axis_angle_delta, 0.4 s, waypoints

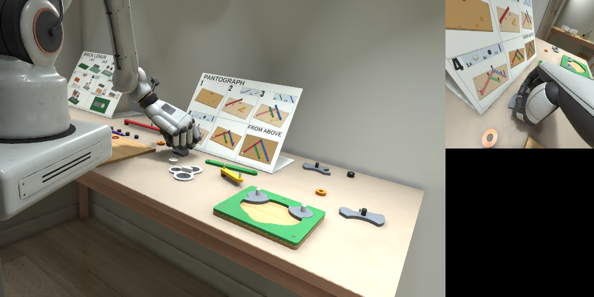R 595 -144 11, 31 -11 -94, -18 -98 6, 0, tips 24 52 154, 26 80 156, 9 62 93, -14 58 82, -30 58 75. Base. Camera -452 -454 369, 94 15 -30, 19 -98 9

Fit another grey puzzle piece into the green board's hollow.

position: -0.6 -0.9 3.9; rotation: -0.10 -0.33 0.94 3.2; thumb: 0.0 0.5 -0.2; index: 0.0 -0.4 -0.2; middle: 0.0 0.2 -0.3; ring: 0.0 0.2 -0.3; little: 0.0 0.1 -0.3
base: 0.0 0.0 0.0
